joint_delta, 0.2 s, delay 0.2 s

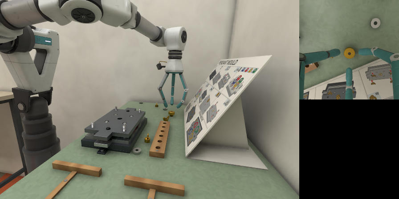R joints 108 2 -106 71 107 -80 31, 673 87 879, 0 -1 -100, 83 55 -1, 47, tips 0 -29 200, 26 15 200, -26 15 200. Torso joints 267. Base. Camera 700 -579 1066, -19 95 -24, 98 20 2

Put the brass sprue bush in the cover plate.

R500502499504499502503499t500499500i499500500m501500500 B500500500
